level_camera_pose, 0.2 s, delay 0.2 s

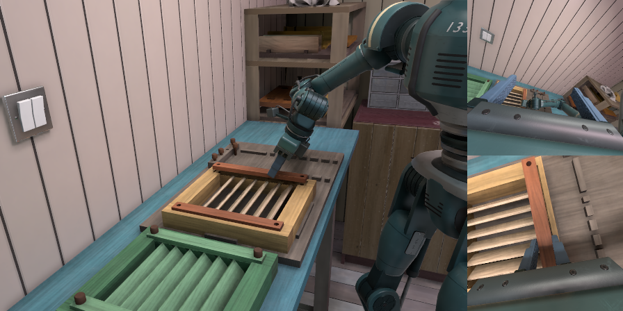R 95 437 950, -42 89 17, 40 1 92, 28. L 280 -45 700, -75 18 63, 55 -35 76, 110. Base. Camera 529, -1 38 92, 100 4 0
R524609487458589517540501592028 L570489425425518563555465576110 B500500500

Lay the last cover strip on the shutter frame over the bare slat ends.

R524612487458589518540500592022
